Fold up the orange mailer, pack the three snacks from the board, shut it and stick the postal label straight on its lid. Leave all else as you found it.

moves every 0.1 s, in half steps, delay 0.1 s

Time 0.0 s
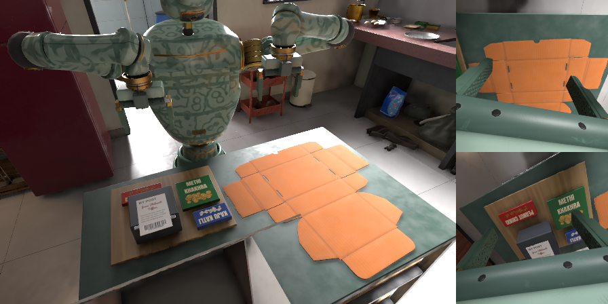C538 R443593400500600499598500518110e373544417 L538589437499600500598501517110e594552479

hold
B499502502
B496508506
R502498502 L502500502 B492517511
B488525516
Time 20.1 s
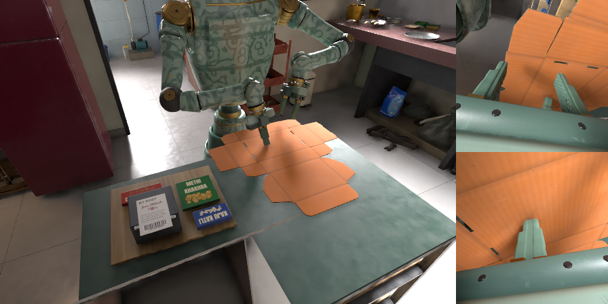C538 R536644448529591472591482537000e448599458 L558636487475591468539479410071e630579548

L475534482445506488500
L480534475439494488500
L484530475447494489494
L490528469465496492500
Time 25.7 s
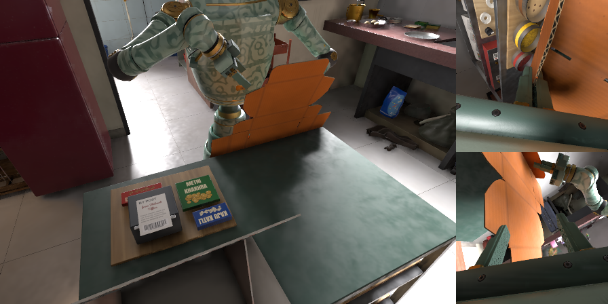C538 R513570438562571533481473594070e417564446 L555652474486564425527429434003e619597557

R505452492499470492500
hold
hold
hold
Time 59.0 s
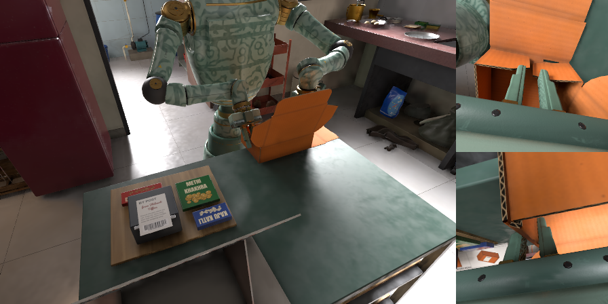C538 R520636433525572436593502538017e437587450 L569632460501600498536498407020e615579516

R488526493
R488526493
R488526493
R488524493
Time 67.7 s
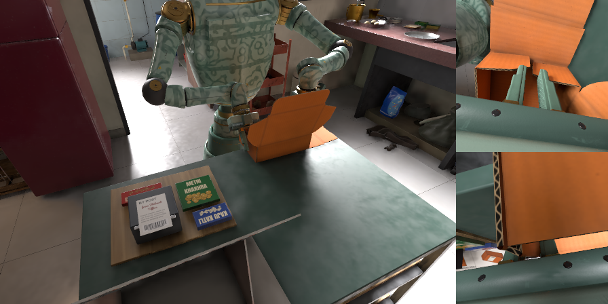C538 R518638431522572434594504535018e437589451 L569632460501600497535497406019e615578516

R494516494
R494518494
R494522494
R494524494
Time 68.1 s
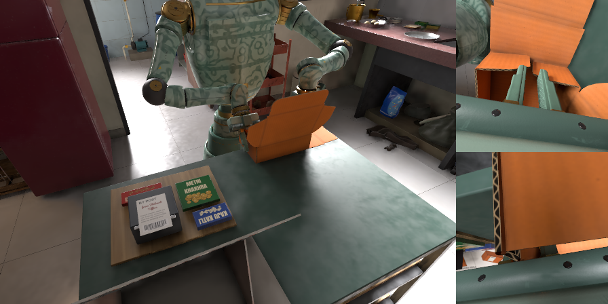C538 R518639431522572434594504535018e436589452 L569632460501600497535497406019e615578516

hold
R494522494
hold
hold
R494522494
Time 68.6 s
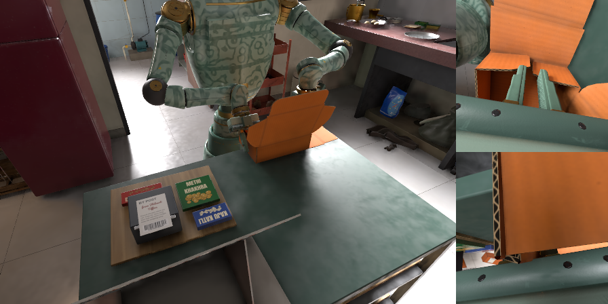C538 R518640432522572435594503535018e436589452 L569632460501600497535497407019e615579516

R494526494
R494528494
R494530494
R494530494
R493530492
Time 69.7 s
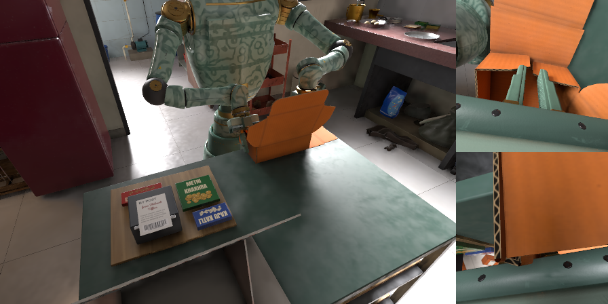C538 R518640432521574436594503535018e436589452 L569632460501600497535497407019e615579516

R498514494
R500514494492500501482
hold
R498516494
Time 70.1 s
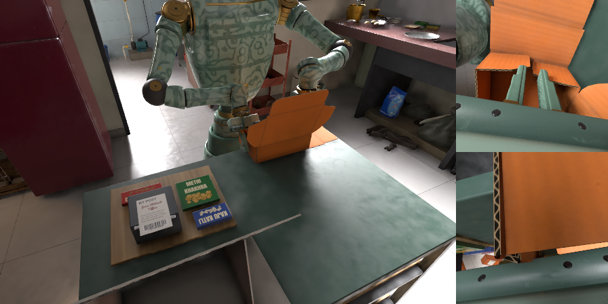C538 R519640432522574437593503536010e436589452 L569632460501600497535497407019e615579516

hold
hold
hold
R493520490490502505506
R493524490
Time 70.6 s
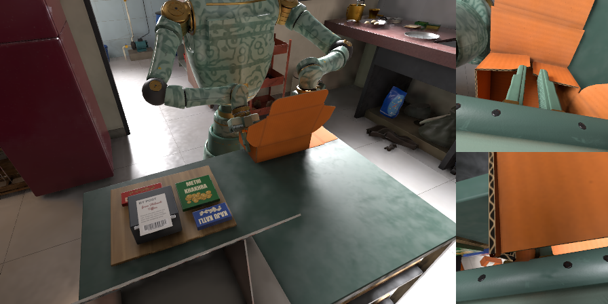C538 R519640432523574437593502536009e436589452 L569632460501600497535497407019e615578516

R493528490
R491530491
hold
R491532491 L500526502
hold
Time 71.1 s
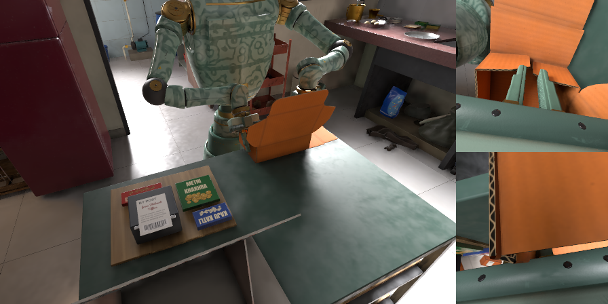C538 R519640432523574437593502536010e436589452 L569632460501600497535497407019e615579516

hold
hold
hold
R491530491
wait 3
R491532491
hold
hold
R491520491492504505534
R491510493494504504500
R492504501507504508500
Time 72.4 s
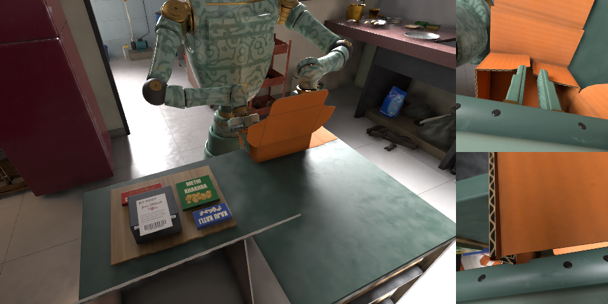C538 R519640432522574437593503536024e436590452 L569632460501600497535497407019e615579516

R493502510519502509500
R493500520531502510500 L502524502
R494496526537502512500e507480486
R494494526541502513500
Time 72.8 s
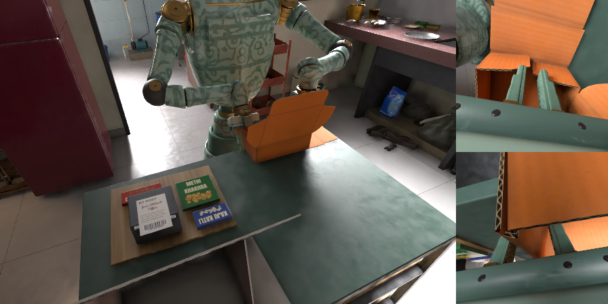C538 R517640434516583446594504534044e437589451 L569632460501600498535498406019e615578516

R494496524539500513500
R497498516527500508500
hold
hold
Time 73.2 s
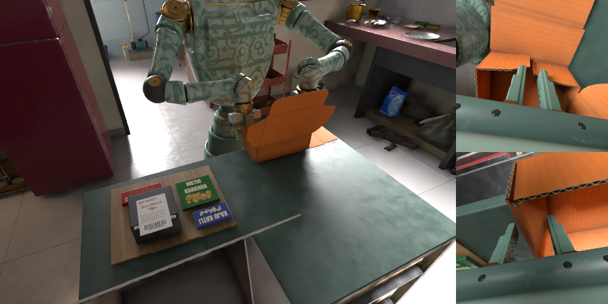C538 R516639439509594468594503535044e439585449 L569632460501600498535498406019e615578516

R500502500
R500502498496500502496
R503502488482496507500
R509498477467494512500
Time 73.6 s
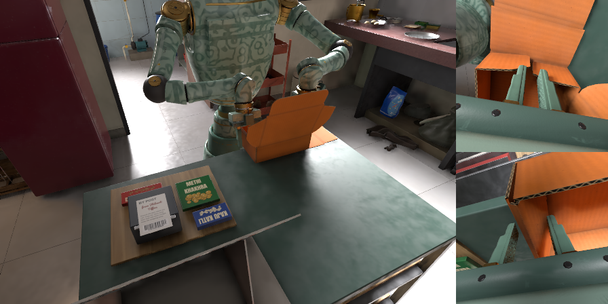C538 R516639439508594468594503534040e439585448 L569632460501600498535498406019e615578516

R510496471459492515500
R510496471457492515500
R510496471457492515500
R510496475461492513460
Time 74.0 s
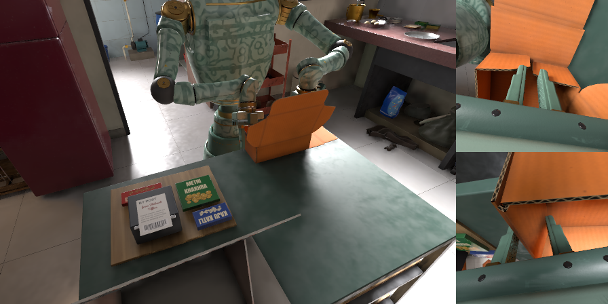C538 R517638435502583445591522536040e446587449 L569632460501600498535498406019e615578516

R507498484474496508500
R503500492488498503500
R502504496496500496500
R502506496499502490500
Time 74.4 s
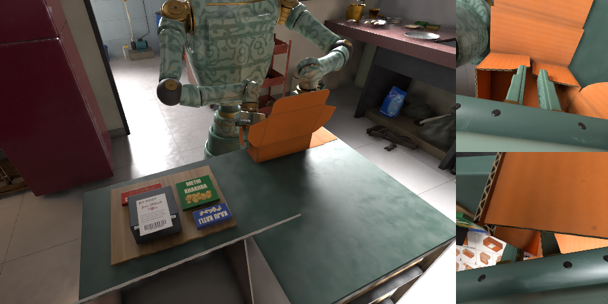C538 R519637432501572431588532535022e449588450 L569632460501600498535497406019e615578516

R502506496503502484500
R502504498505504480500e476492496
R502504498504504476500 L502522504
R504504498504504476500 L502524504
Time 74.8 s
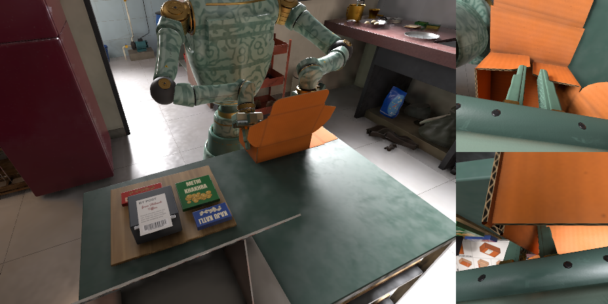C538 R519637432510574433591521537016e444586449 L569632460501600498535497406019e615578516

R504506498504504476500
R502504498505504478500
R502504498501504488500
hold
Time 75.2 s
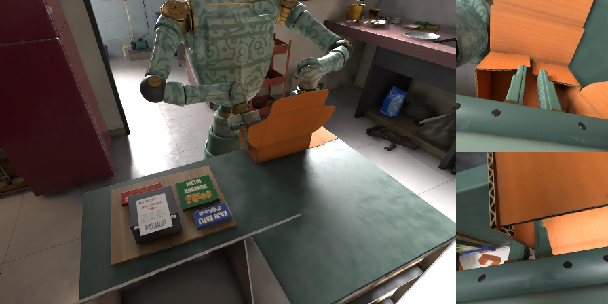C538 R520637432526574437593498536009e436585449 L569632460501600497535497406019e615579516

hold
R502502498500500500500
hold
hold
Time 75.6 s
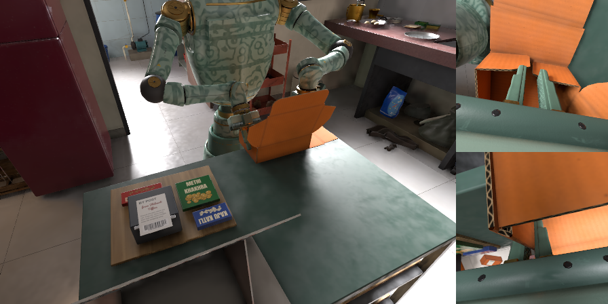C538 R520637432525574437593499536009e436585449 L569632460501600497535497406019e615578516

hold
R502500498500500500500
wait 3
R500502498500500500508
R500504498
R500506498
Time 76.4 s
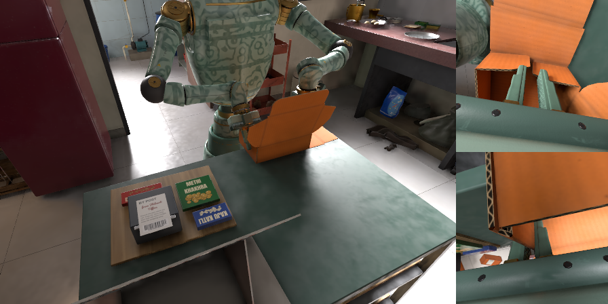C538 R520637432525574437593499536009e437585449 L569632460501600498535497406019e615578516

R500510498
R500514498
R500520498498500502500
R500524498
R500526498
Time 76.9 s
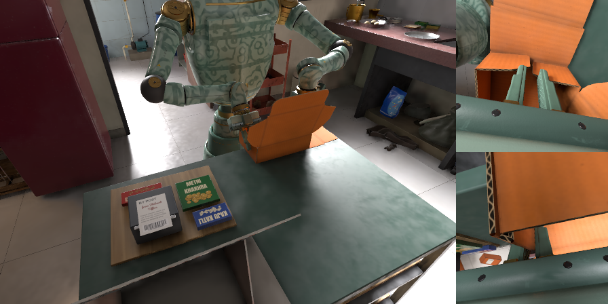C538 R520638432525572436593500536009e437586450 L569632460501600497535497406019e615578516

R500526498
R500526498502502504500
R500528498
hold
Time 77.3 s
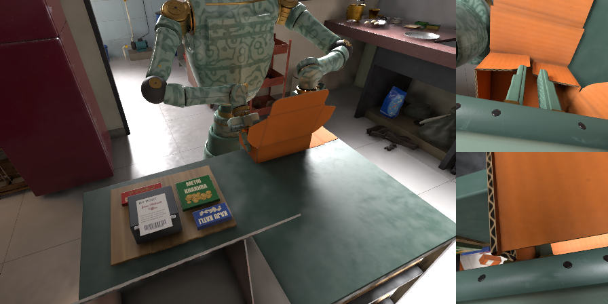C538 R520639432525573436593500536010e437587450 L569632460501600497535497407019e615579516

hold
hold
L502516502
L502510502
R500514496 L502508502
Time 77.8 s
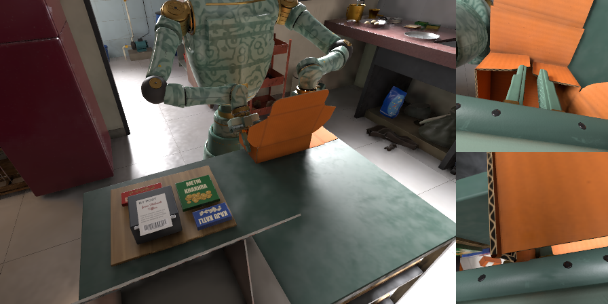C538 R520640432525574437593500536009e437587450 L569632460501600497535497407018e615578516

R500508496498502500510
R500504496498502500504
R500502496
hold
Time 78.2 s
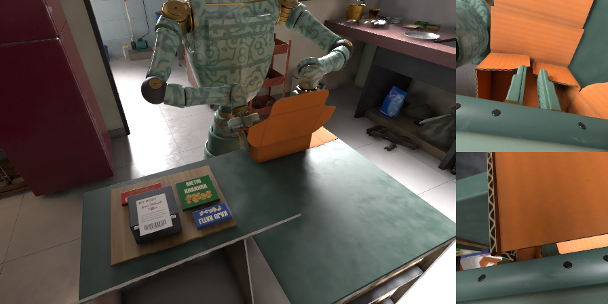C538 R519640432524574437593500536018e437587450 L569631460501600498535498406019e615578516

hold
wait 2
R500500498 L500506502
L500500502
R502500498
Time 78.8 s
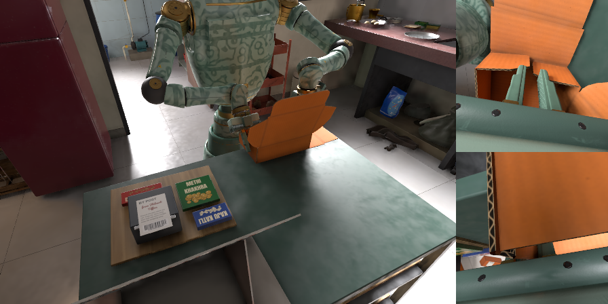C538 R519639432524574437593500536014e437587450 L569631460501600498535498407020e615578516

R500500498
hold
hold
R500508498
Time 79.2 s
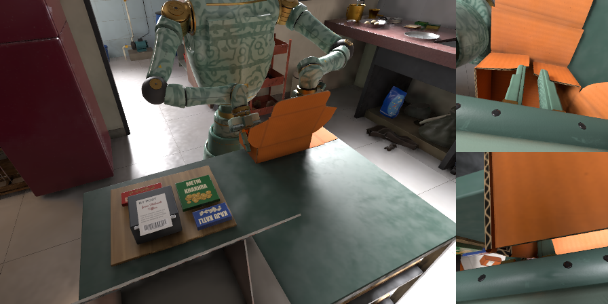C538 R520639432524573436593500536014e437587450 L569631460501600498536498407020e616578516

R500512500500500500496
R498512500
R498512498498500500497
R498512498498500502500
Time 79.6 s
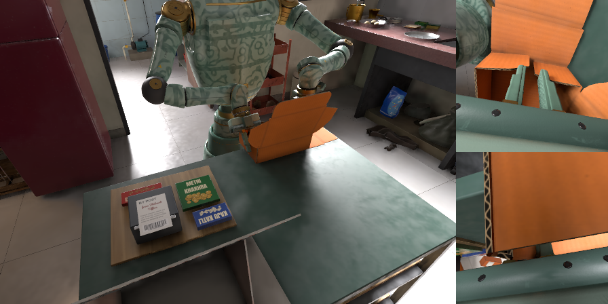C538 R520640432524574437593500536010e437587450 L569631460501600498536498407020e616578516

R500514500e506500500
R500518500e506502500
R498522500498500502497
R498524500498502502506
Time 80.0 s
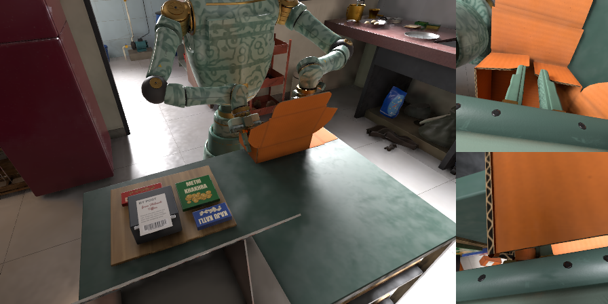C538 R520640432524573437593500536010e437586450 L569631460501600498536498407020e615578516

R498528500
hold
hold
hold
hold
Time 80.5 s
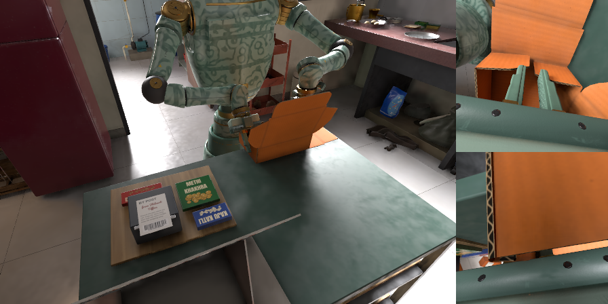C538 R520640432524574437593500536010e437586450 L569631460501600498536498407020e616578516

hold
R493518512510502505519 L496500498
R488512527523502511500 L492496497
R486500535527502512500 L494480496500498500500
R486488537527502512500 L498464502500494502480
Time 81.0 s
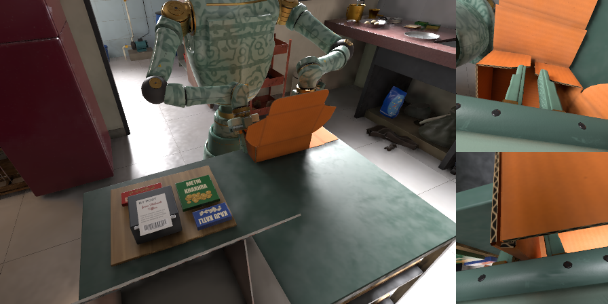C538 R518642435520582446593501536029e437586449 L568630460501600499536498407020e615577515

R487482539529502512500e505478488 L509466515499480510500
R488484537529502510496 L522480529497462518500
R492492527523502509500 L530490536495450522500
R495502514512500505500 L533494540496446524500
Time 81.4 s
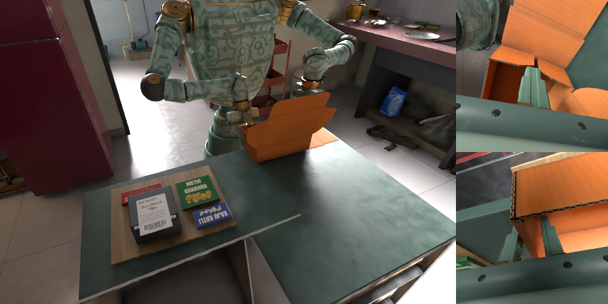C538 R516639443513592463594501535025e438583447 L571624463493600496553501415000e620574519

R498508506 L533496540496444526500
R498510502502500500476 L535496540496444526500
R498508502 L535496540496444526500
L535494540496444526500
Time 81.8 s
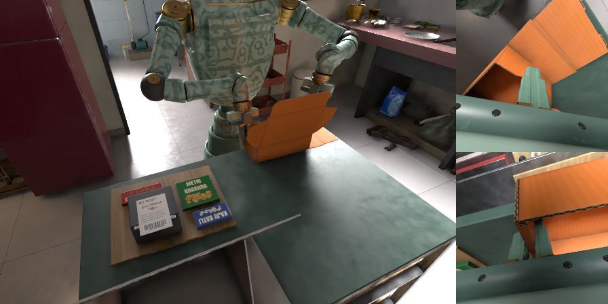C538 R515640444512594467594500535009e438582447 L578623471478597486581511443000e629574537

L537496538496444526500
L539498538498446528500
L545514539502448532500
R500508502 L553532539508452536500
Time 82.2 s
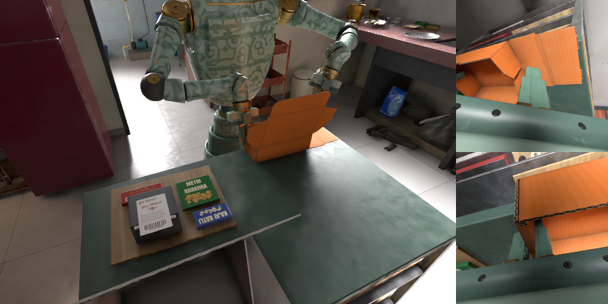C538 R515640444512594467594500535009e438582447 L586623479467590473594528478000e635570557

L559546540512454537500
L561550540513454539500
L563552540513454541500
L561550538513458539500
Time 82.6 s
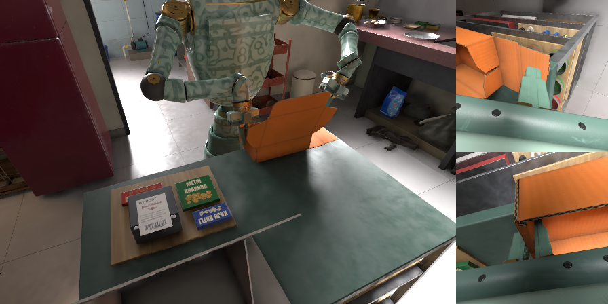C538 R515640444512594467594501535009e438582447 L597631486455583468586550509000e636565572

L540532523508474524500
hold
hold
L498500500
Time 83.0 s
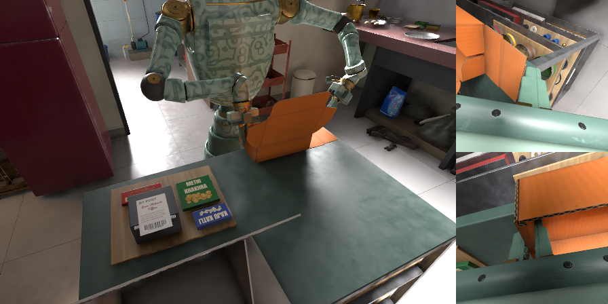C538 R515640444512593467594501535009e438583447 L605638491447576462572564528000e635564577

L498508500
L488546493502502498500
L475586484504502496500
L463590480502502496500
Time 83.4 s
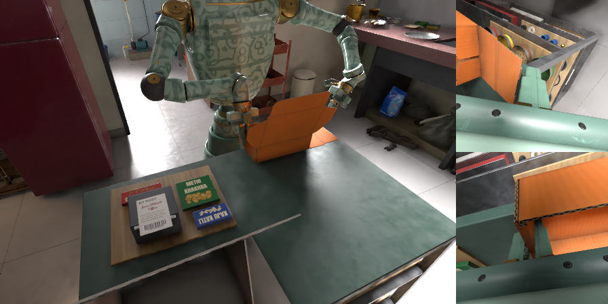C538 R515640444512593466594501535009e438583447 L604644490447577463572563528000e635566576

L459568485
L465528488500500500500
L471492490498500506500
L479462491495500514500
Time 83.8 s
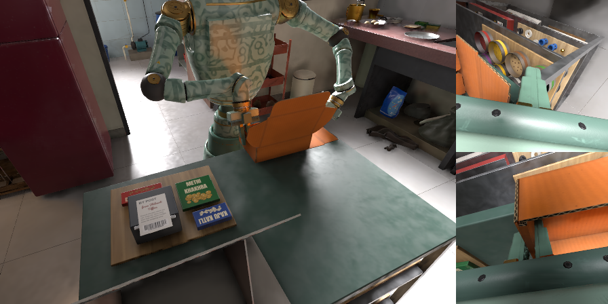C538 R515640444512593467594501535009e438583447 L596655487447577464573563528000e631577570

L481444491493502522500
L477428483494504528500
L466416474492504531500
L456412467493502522500
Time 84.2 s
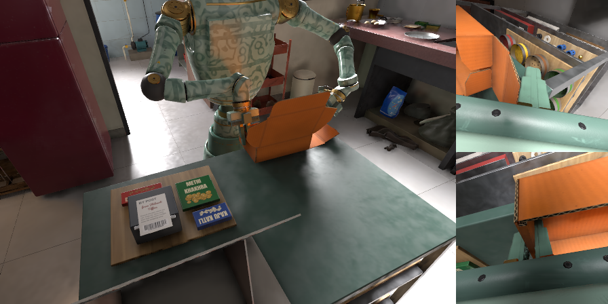C538 R515640444512594467594501534009e438583447 L592642485435566462562575523000e632575571

L450414463499500508512
L443424452503498484500
L442440438508494461540
L451454431507490453540
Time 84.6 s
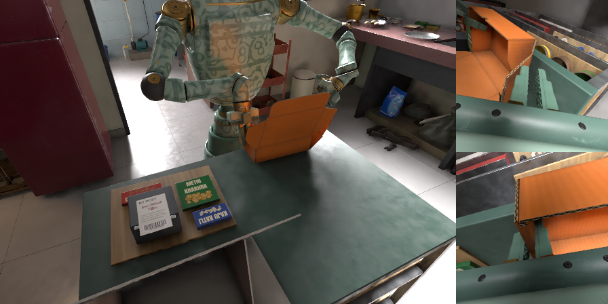C538 R515640443511594466594501534009e438583447 L581626477437567462564573524027e634572568

L462472432503490454533
L466498440497488460500
R500508502 L468516446490486465479
L469526454484484467500
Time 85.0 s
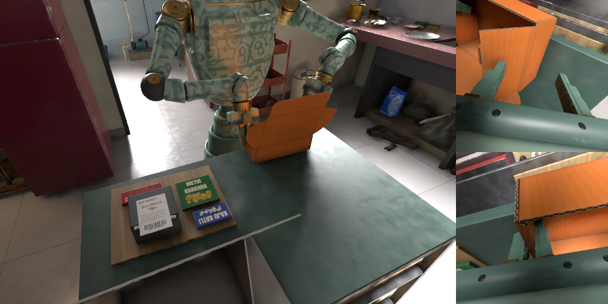C538 R515640443511594467594501534009e438582447 L573622464463583459581550530074e632574550

L471528460482484465481
L480532467481486457500
L492532470481490449493
L504534476484492443500
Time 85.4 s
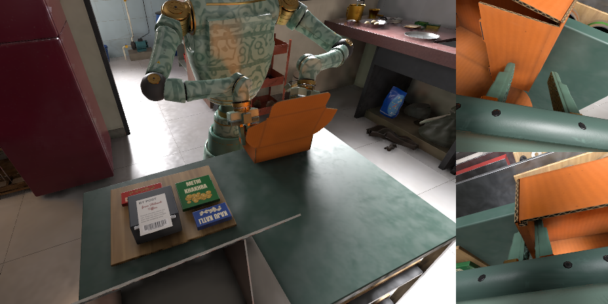C538 R515640443511594467594501534009e438582447 L568628456491583446590530532043e625582538

L515536479490494441489
L521534485496496442500
L524532492502498446467
L522524497507500455500
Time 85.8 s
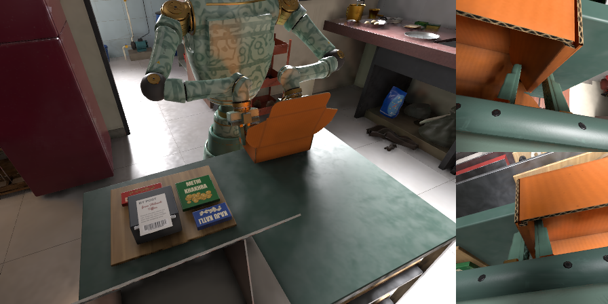C538 R515640443512594467594500534009e438582447 L570634452526576440594495534021e615591529

L524520498514500465500
L528522500516496469500
L530524500516496473500e481508481
L528524500509496487500e495500492
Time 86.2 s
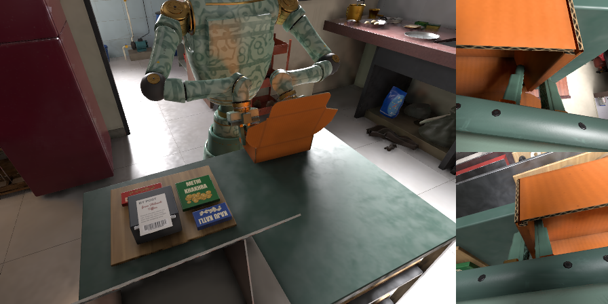C538 R515640443512594467594500534009e438583447 L570634452539572442592477532024e609594525

L526526500502494502500e510496507
L524526498499494512500
L522526499497496518500
L520528499495496520500
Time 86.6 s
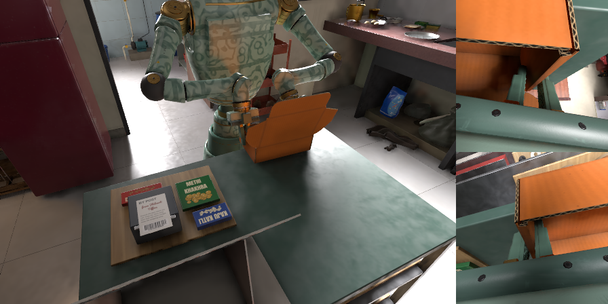C538 R515640443512594467594500534009e438583447 L571633452533573439593486533015e612592526

R500508502500496502500 L516528497495496518500
L518524499499496508500
hold
hold
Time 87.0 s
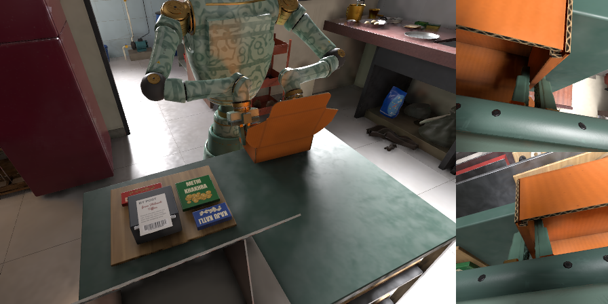C538 R515640443512594467594500534009e438583447 L571634452522573435595500532009e617590531

L510526493504496498510
L503528490502496502504
L497522488
L496514498
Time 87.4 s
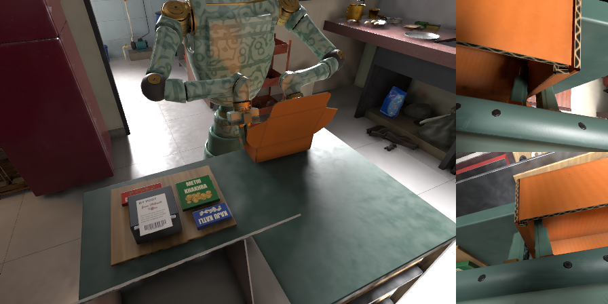C538 R515640443511594467594501535009e438583447 L572637450523574436594500534013e616591531

L498514502
L500514502
hold
hold
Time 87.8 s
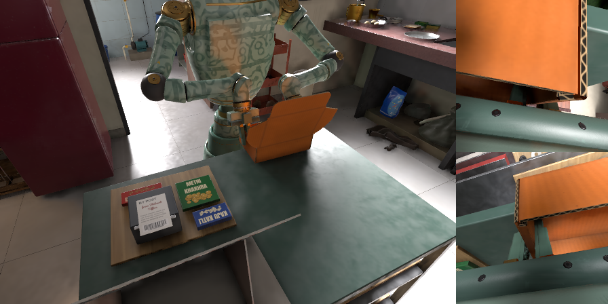C538 R515640443512594467594501535009e438583447 L571640450523574436594500534013e615592531

hold
L500502500500500500497
hold
L500504500
L498506500
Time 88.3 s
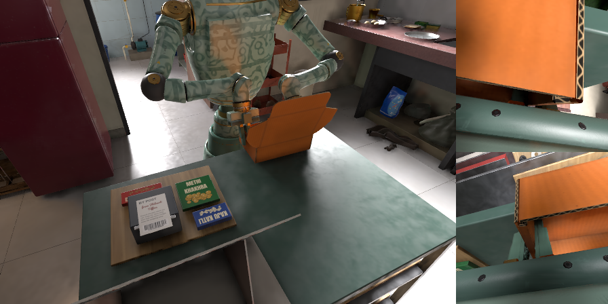C538 R515640443512594467594501535009e438583447 L572640450523574436594500534011e615592531

L498510500500500498500
L498512500
L498514500
L498512500500500498503
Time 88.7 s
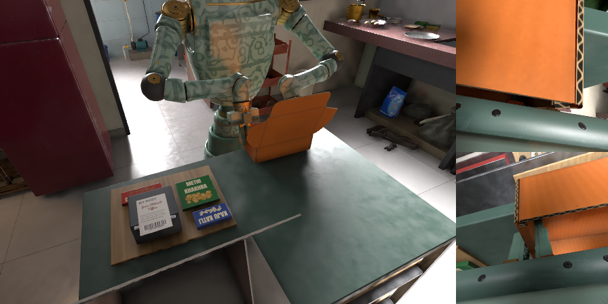C538 R515640443512593466594501535009e438583447 L572640450523574437594500534011e615592531

L498512500500500498497
hold
hold
hold
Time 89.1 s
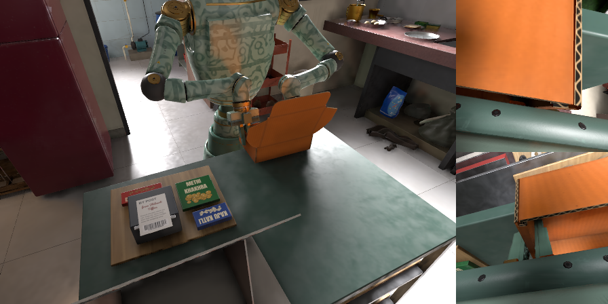C538 R515640443512593466594501535009e438583447 L572641451523575437594499533010e615592531

hold
L498502500498498498525
L496488504e502496498
R498510502 L491450517e508490499
L490412529e514486501
R498508502 L494392536e518482503
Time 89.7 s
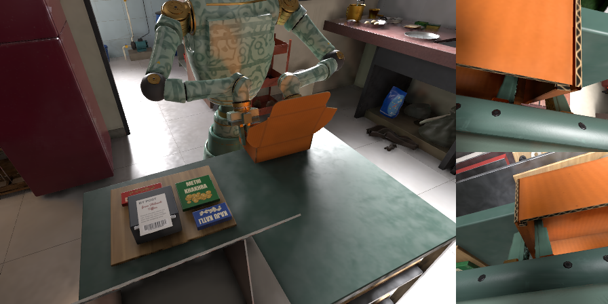C538 R515640443512594467594501535009e438583447 L571637452523574437594499534035e615591531

R498504500 L508394538e522474505
R496488494 L541410537508498501500e539458515
R491472481 L569430542520496507540e554440531
R480472443 L577454551531498516540
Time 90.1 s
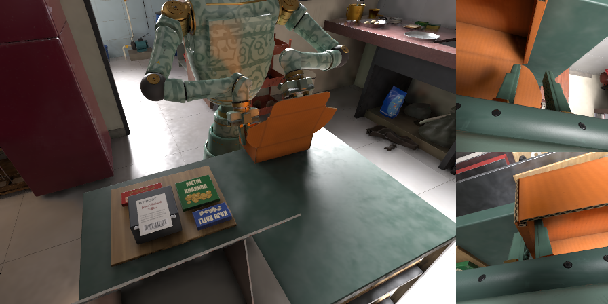C538 R515639443512594467594501535009e437582447 L573616460523575438594499534035e621586532

R470486408500498500500 L572472561536500524540
R461496386 L564480566532500526513
R458496382500498498500 L562480566526498524500
R458496384498498498500 L563480568526498524500
